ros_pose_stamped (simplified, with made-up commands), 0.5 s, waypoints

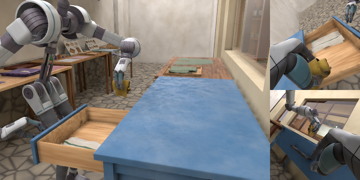R 152 -412 744, 54 54 -65, 46 46 76, 6, tips 21 45 153, 30 71 155, 6 72 154. L 475 -42 926, -1 0 -100, -8 100 0, 23, tips 22 -34 153, 30 -77 154, 6 -77 154. Base. Camera 929 -1255 1272, -27 92 -28, 96 28 -2
right_pose: {position: {x: 0.1517, y: -0.4119, z: 0.7442}, orientation: {x: 0.349, y: 0.837, z: 0.388, w: 0.163}}
right_gripper: {position: 0.0063}
right_thumb: {thumb_x: 0.0213, thumb_y: 0.0448, thumb_z: 0.1532}
right_index: {index_x: 0.0298, index_y: 0.0713, index_z: 0.1545}
right_middle: {middle_x: 0.0056, middle_y: 0.0717, middle_z: 0.1544}
left_pose: {position: {x: 0.4751, y: -0.0415, z: 0.9258}, orientation: {x: 0.041, y: -0.999, z: -0.001, w: 0.003}}
left_gripper: {position: 0.0228}
left_thumb: {thumb_x: 0.0219, thumb_y: -0.0337, thumb_z: 0.1528}
left_index: {index_x: 0.0299, index_y: -0.0768, index_z: 0.1544}
left_middle: {middle_x: 0.0060, middle_y: -0.0771, middle_z: 0.1544}
base: {forward: 0.0000, left: 0.0000, turn_left: 0.000}

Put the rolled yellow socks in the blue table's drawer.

right_pose: {position: {x: 0.1516, y: -0.4120, z: 0.7443}, orientation: {x: 0.349, y: 0.837, z: 0.388, w: 0.164}}
right_gripper: {position: 0.0064}
right_thumb: {thumb_x: 0.0209, thumb_y: 0.0439, thumb_z: 0.1534}
right_middle: {middle_x: 0.0056, middle_y: 0.0715, middle_z: 0.1544}
left_pose: {position: {x: 0.4421, y: -0.1315, z: 0.8511}, orientation: {x: 0.041, y: -0.999, z: 0.003, w: 0.002}}
left_gripper: {position: 0.0208}
left_thumb: {thumb_x: 0.0217, thumb_y: -0.0351, thumb_z: 0.1525}
left_index: {index_x: 0.0299, index_y: -0.0762, index_z: 0.1539}
left_middle: {middle_x: 0.0061, middle_y: -0.0763, middle_z: 0.1541}
base: {forward: 0.0001, left: -0.0002, turn_left: 0.000}
